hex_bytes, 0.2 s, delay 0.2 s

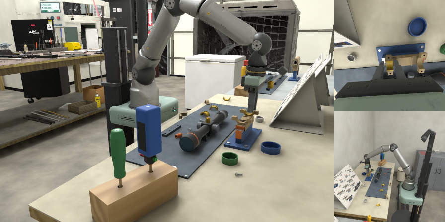R 305 279 927, -3 100 2, -51 0 -86, 28. Base. Camera 378, 0 30 96, 100 2 0

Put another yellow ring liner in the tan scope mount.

7696DD7CE8008047D6BFF800800800
